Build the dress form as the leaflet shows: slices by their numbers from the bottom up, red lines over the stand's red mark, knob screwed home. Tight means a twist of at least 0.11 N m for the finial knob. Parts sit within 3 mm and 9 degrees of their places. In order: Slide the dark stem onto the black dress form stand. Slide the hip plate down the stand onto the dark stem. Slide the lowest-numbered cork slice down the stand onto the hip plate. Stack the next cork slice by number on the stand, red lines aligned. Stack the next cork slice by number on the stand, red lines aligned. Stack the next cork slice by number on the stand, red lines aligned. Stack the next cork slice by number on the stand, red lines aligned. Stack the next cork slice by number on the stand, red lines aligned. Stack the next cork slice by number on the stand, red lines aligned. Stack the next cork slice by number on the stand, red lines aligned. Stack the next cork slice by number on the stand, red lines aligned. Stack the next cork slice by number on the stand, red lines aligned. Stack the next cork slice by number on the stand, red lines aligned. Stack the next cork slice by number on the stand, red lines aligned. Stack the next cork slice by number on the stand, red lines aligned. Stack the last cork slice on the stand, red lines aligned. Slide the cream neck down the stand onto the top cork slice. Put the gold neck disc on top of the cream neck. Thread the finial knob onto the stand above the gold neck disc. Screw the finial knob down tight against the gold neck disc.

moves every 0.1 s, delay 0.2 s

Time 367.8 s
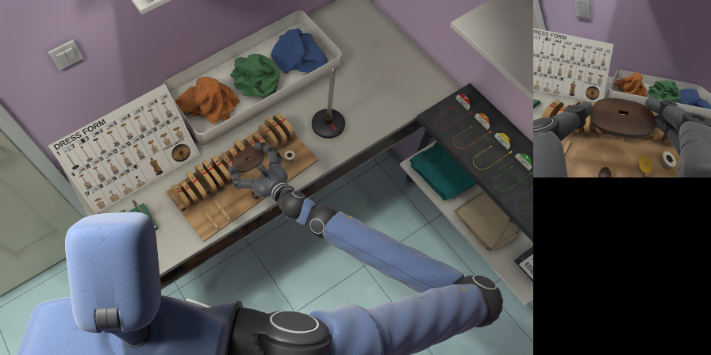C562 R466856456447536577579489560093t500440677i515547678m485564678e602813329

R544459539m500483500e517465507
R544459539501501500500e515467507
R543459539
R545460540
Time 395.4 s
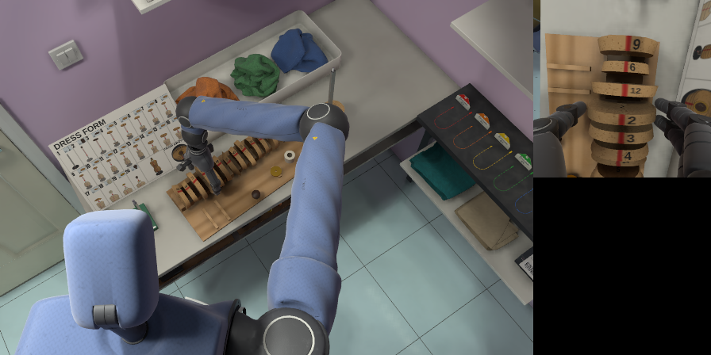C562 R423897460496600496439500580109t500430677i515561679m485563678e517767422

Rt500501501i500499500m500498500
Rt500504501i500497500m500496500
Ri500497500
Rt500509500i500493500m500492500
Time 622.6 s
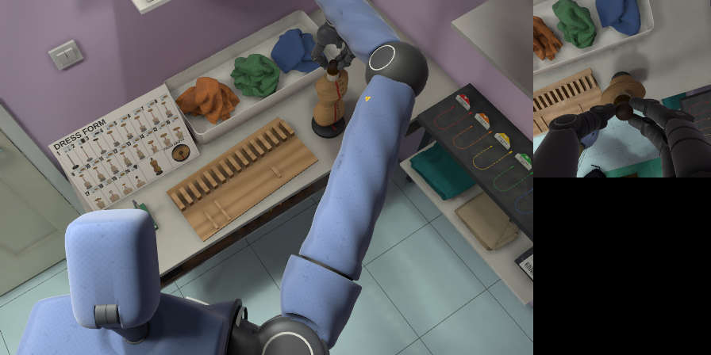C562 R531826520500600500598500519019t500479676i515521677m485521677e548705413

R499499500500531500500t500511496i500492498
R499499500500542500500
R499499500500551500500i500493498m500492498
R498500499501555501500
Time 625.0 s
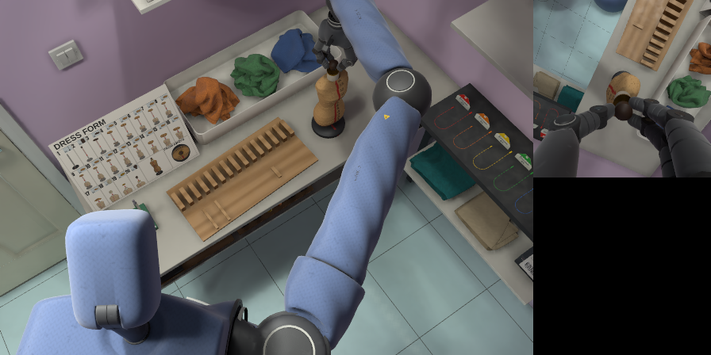C562 R532826520500600500421500561019t500478677i515520677m485520678e554726414

R496500499501549500500t500512495i500495499m500494498e493504504
R496500499500549500500e494504503
R496500499500548500500e492503504
R496500499500548500500e494505503
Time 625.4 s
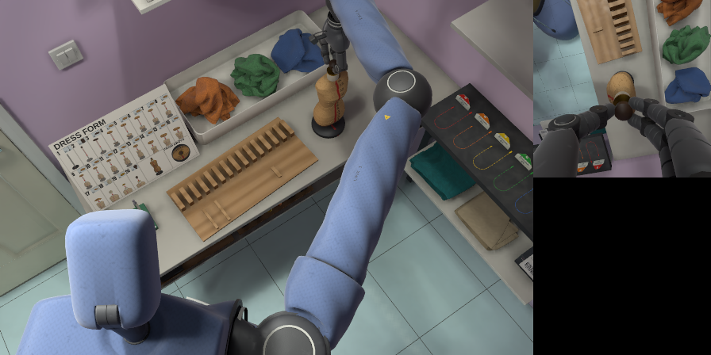C562 R532826519500600500479500598019t500478677i515520677m485520678e554726414

R496499500500549500500e494504503
R497499500500550500500e493505504
R497499500500545500500e491505505
R497499499500528500500
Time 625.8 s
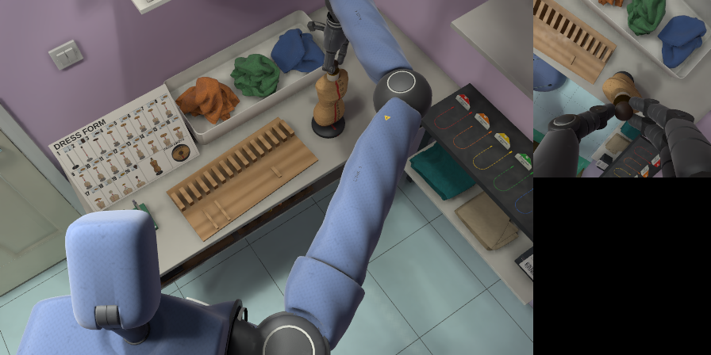C562 R532826519500600500555500584019t500479676i515520677m485520677e554726414

hold
hold
hold
R498499499500494500500t500505498i500497499m500497499e491495504
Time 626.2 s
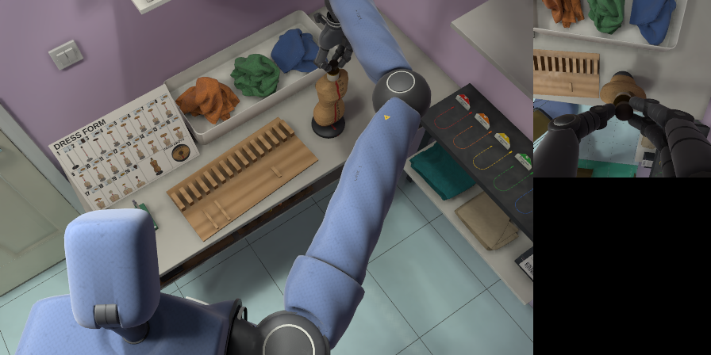C562 R531826520500600500580500560019t500479676i515521678m485520678e554727414

R498499499500487500500t500499500i500501500m500501500
R498499499500478500500t500498500i500502500m500502500
R498499499500469500500t500497500i500503500m500503500
R499499498500459500500t500497500i500504500m500503500
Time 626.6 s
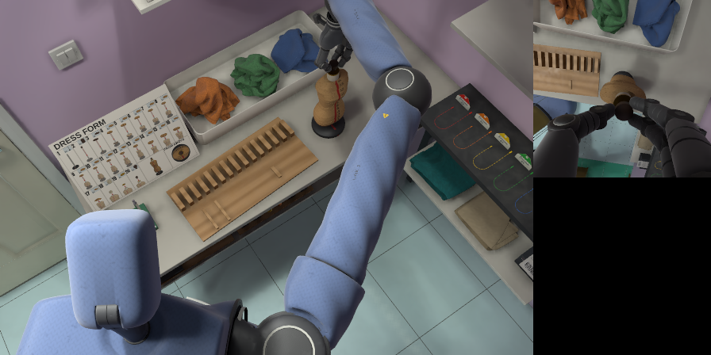C562 R531826520500600500572500570022t500478676i515522678m485522678e554724414

R500498498500452500500t500495500i500504500m500504500e491492504
R500497498500449500500i500503500m500504500
R499497498500447499500i500502500m500502500
R499498498500446499500
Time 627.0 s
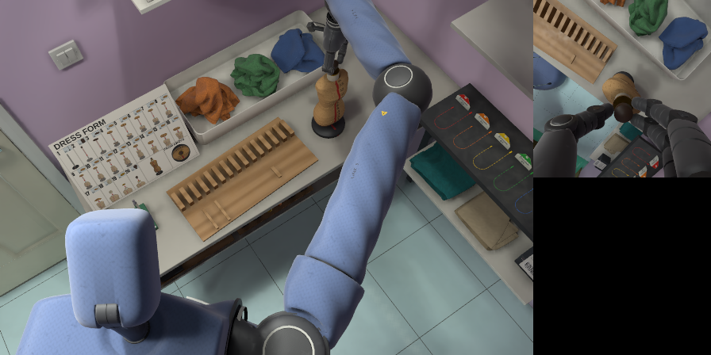C562 R532826520500600500519500598030t500473676i515526678m485526678e553720414

R499498499500446500500e489489504
R499498499500446500500
R500498500500446500500
R500498500500446500500
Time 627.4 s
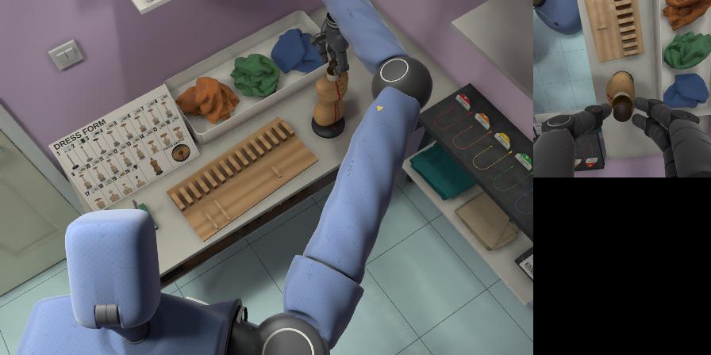C562 R532826519500600500453500588033t500471676i515527678m485527678e552715414

R499498500500445500500e485488505
R498497499500444499500
R498498499500443499500
R499498499500443500500
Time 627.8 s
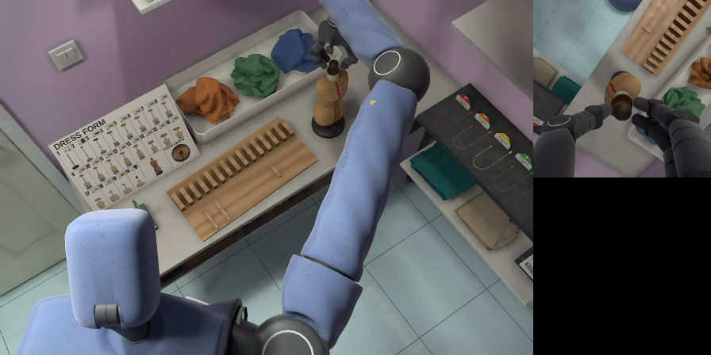C562 R532826520499600500402499519033t500471676i515527678m485527678e548707414

R499498500500443500500e483487504
R498497500500442499500
R498498499500444499500
R497498499500448500500
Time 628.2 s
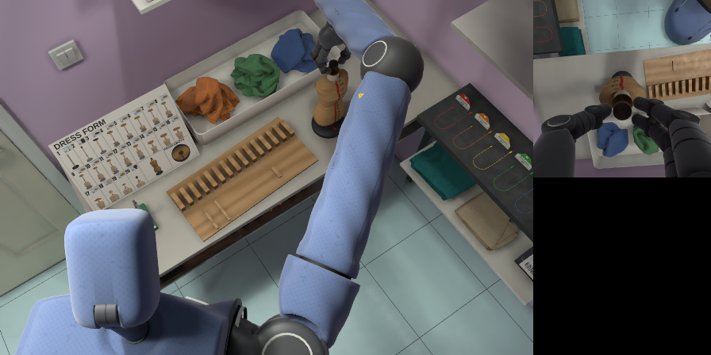C562 R532826520500600500419500441033t500471676i515527678m485527678e542699414

R499498499500451500500
R499497499501451500500
R498499498500451500500
R498499498500451500500
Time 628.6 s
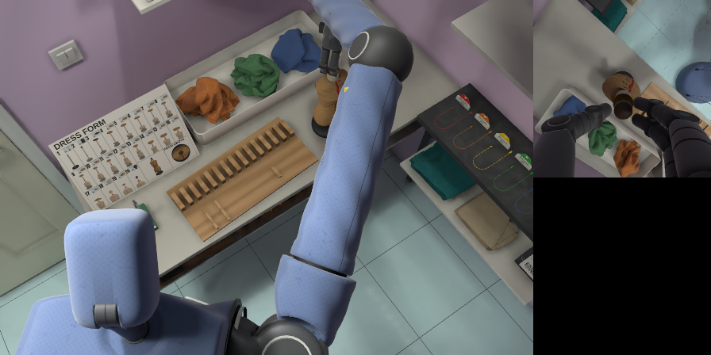C562 R532826520500600500473500404033t500471676i515527678m485527678e539694414

R497499499500450500500
R498498499500450500500
R498498498500451500500
R498498498500451499500
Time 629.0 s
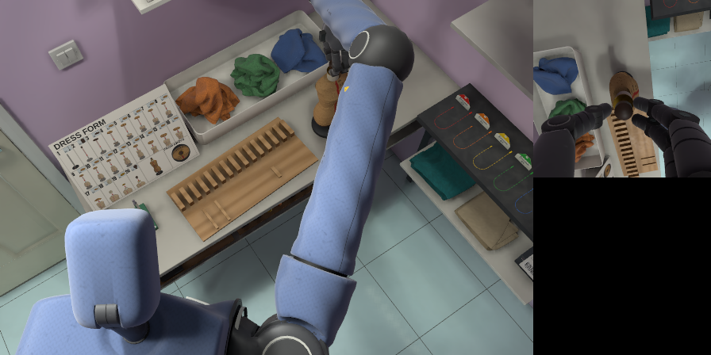C562 R531826520500600500551500414033t500471676i515527678m485527678e539694414

R498498498500450499500
R498498498500450500500
R499498498500451500500
R499498498500451500500
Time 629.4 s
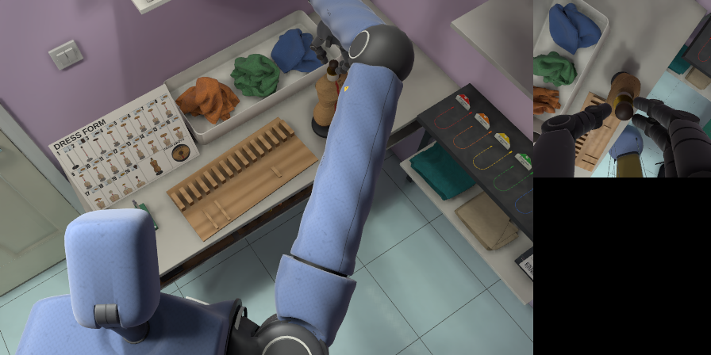C562 R531826520500600500592500460033t500471676i515527678m485527678e539694414

R498498499500461500500
R498498499500480500500
hold
hold
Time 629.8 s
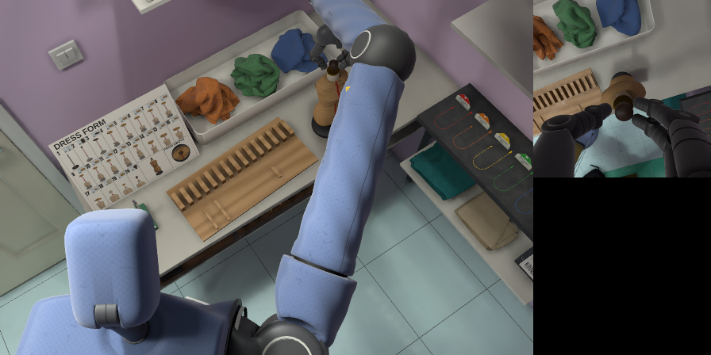C562 R531826520500600500597500525033t500471676i515527678m485527678e540693413

R499499498500506500500t500504500i500496500m500496500e503516504
R500499497500513500500t500511500i500489500m500489500
R500499497500523500500t500503500i500498500m500498500
R499499499500531500500t500505498i500497499m500496499
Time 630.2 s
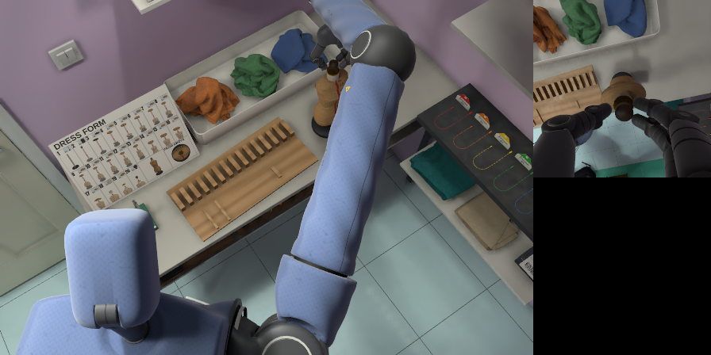C562 R531826520500600500597500525029t500474676i515525678m485525678e542696413

R498499499500543500500t500508496i500495497m500495497
R498499499500552500500
R499499499500556500500t500509497i500492498m500492498
R499498499500557500500
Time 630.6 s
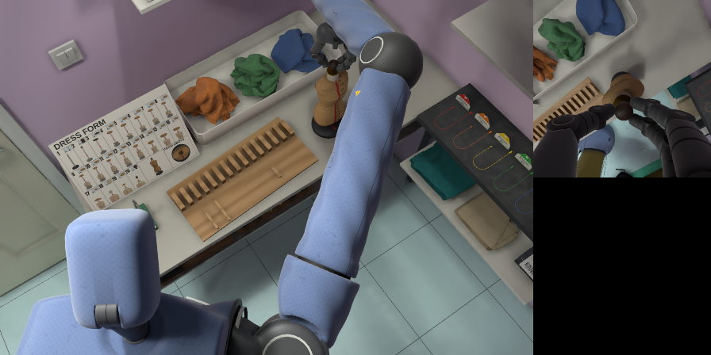C562 R531826520500600501596500474020t500478675i515522677m485521677e546701413

R499498498500557500500
R499498498500557500500t500509497m500494498
R499499498500556500500
R499499498500555500500
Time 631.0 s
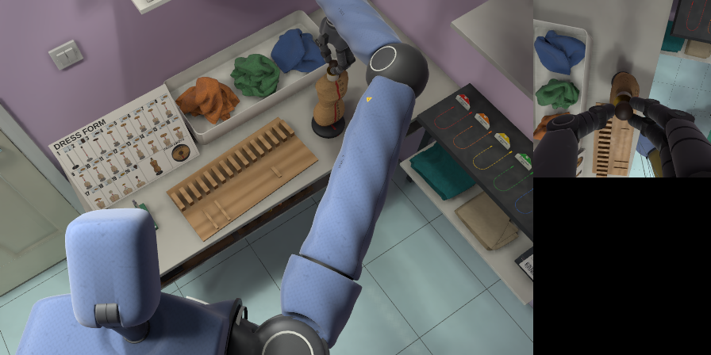C562 R532826520500600501547501412019t500478676i515521677m485520677e550710414

R499499497500555500500
R498499497500555500500
R498499497500554500500
R499499497500554500500e493517506
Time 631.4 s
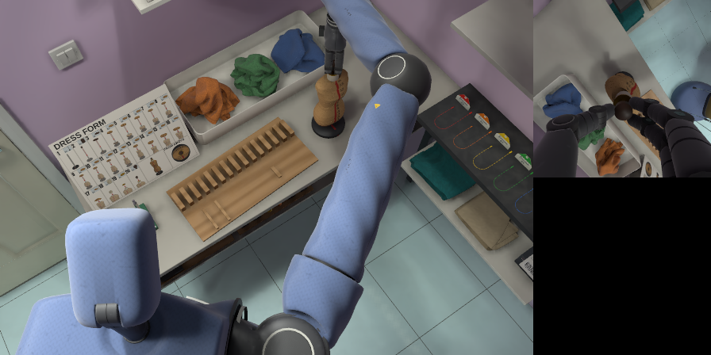C562 R532826520500600501479501402019t500478676i515520677m485520677e552715414

R498499497500554500500
R498499497500553500500
R498499497500552500500
R497499497500551500500
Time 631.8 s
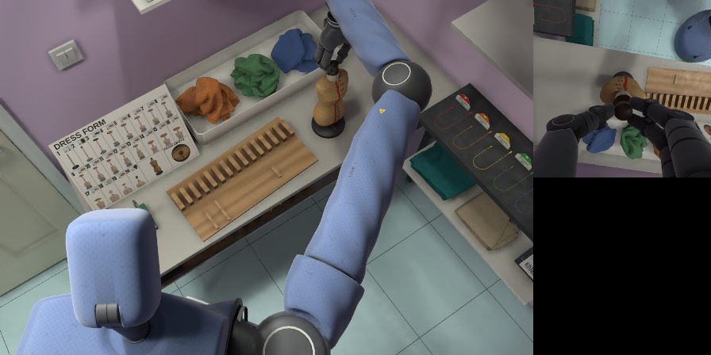C562 R532826520500600500416500446019t500478676i515520677m485520677e553721414

R497499497500551500500e494513504
R497499497500551500500e493508504
R497499497500550500500e491505505
R497499498500549500500e492503504
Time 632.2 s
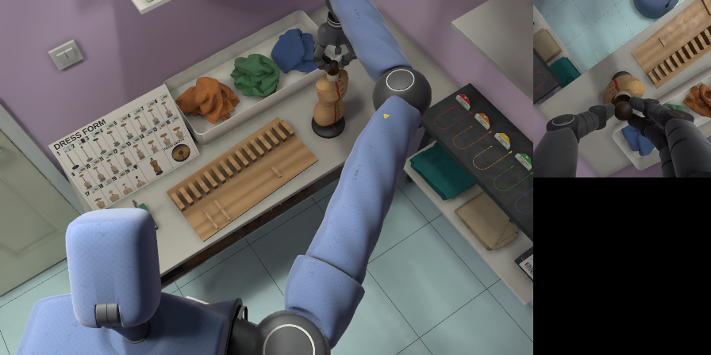C562 R533826520500600500402500517019t500478676i515520677m485520677e554726414

R496499498501549500500
R496499498501550500500e493504504
R497499498500550500500e492502504
R496499498500549500500e491504505
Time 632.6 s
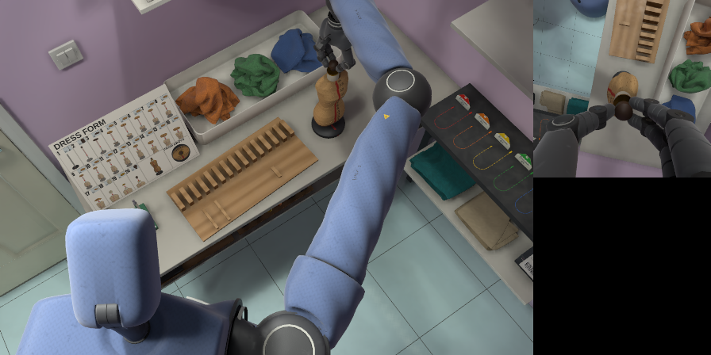C562 R532826519500600500437500578019t500478676i515520677m485520677e554726414

R496499498500549500500e493505504
R497499499501550500500e493503504
R497499499501550500500e493504504
R497499499501548500500e493504504
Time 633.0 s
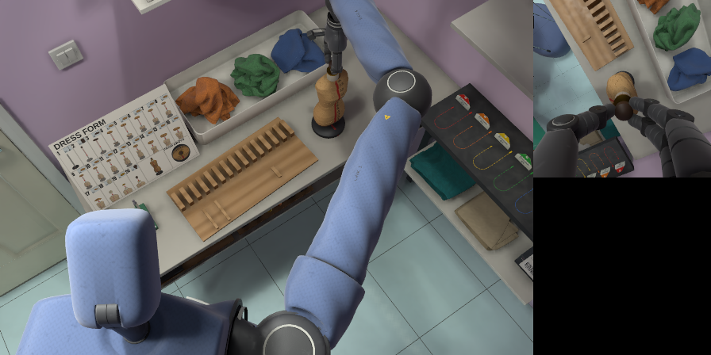C562 R532826519500600500513500599019t500478676i515521677m485520677e554726414

R497499499500533500500
R497499499500515500500
hold
hold
